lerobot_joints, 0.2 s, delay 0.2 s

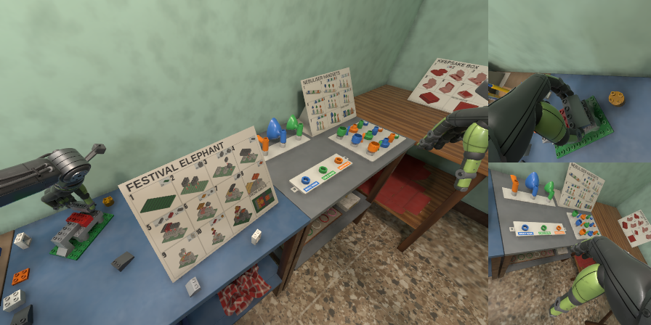R joints 91 67 -56 114 -102 96 -138, 452 -307 356, -1 0 -100, 100 1 -1, 96, tips 15 -12 123, 21 106 124, 4 106 125, -13 107 122, -28 104 102. L joints 82 81 -97 95 51 -85 108, 405 586 94, 0 -1 -100, -4 -100 1, 59, tips 15 -9 124, 24 -84 125, 7 -83 125, -10 -43 56, -22 -42 51. Torso joints 401. Base. Camera 106 15 599, 75 13 -65, 17 -99 0
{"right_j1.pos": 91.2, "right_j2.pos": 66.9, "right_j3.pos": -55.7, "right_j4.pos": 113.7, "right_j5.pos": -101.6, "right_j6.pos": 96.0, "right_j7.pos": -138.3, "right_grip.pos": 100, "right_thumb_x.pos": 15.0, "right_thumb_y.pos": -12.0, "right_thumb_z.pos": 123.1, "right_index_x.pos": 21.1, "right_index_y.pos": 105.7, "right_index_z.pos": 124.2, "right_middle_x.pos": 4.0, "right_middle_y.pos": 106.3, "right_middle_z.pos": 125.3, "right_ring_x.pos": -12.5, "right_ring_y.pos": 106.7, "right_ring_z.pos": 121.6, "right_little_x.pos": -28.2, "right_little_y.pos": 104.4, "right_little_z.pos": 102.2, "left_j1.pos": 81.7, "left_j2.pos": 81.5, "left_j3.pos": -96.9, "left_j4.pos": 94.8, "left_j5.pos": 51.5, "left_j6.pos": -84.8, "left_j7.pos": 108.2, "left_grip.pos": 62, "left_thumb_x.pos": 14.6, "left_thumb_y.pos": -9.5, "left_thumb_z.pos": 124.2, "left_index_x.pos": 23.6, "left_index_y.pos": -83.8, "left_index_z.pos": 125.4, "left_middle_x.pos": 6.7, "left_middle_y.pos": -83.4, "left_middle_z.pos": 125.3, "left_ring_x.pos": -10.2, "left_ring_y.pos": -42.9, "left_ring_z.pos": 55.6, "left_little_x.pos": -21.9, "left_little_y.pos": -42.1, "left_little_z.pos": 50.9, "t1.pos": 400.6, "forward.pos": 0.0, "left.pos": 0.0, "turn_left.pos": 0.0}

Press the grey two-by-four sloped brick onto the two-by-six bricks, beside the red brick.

{"right_j1.pos": 91.2, "right_j2.pos": 66.9, "right_j3.pos": -55.8, "right_j4.pos": 113.7, "right_j5.pos": -101.6, "right_j6.pos": 96.0, "right_j7.pos": -138.3, "right_grip.pos": 100, "right_thumb_x.pos": 14.9, "right_thumb_y.pos": -12.0, "right_thumb_z.pos": 123.1, "right_index_x.pos": 21.1, "right_index_y.pos": 105.6, "right_index_z.pos": 124.3, "right_middle_x.pos": 3.9, "right_middle_y.pos": 106.3, "right_middle_z.pos": 125.3, "right_ring_x.pos": -12.6, "right_ring_y.pos": 106.7, "right_ring_z.pos": 121.6, "right_little_x.pos": -28.2, "right_little_y.pos": 104.3, "right_little_z.pos": 102.2, "left_j1.pos": 81.3, "left_j2.pos": 81.0, "left_j3.pos": -97.1, "left_j4.pos": 94.4, "left_j5.pos": 51.1, "left_j6.pos": -84.7, "left_j7.pos": 108.5, "left_grip.pos": 45, "left_thumb_x.pos": 14.7, "left_thumb_y.pos": -22.1, "left_thumb_z.pos": 123.3, "left_index_x.pos": 22.7, "left_index_y.pos": -78.0, "left_index_z.pos": 125.2, "left_middle_x.pos": 6.5, "left_middle_y.pos": -75.7, "left_middle_z.pos": 124.2, "left_ring_x.pos": -10.3, "left_ring_y.pos": -43.1, "left_ring_z.pos": 55.2, "left_little_x.pos": -21.2, "left_little_y.pos": -41.2, "left_little_z.pos": 51.8, "t1.pos": 400.6, "forward.pos": -0.2, "left.pos": 0.2, "turn_left.pos": 0.0}
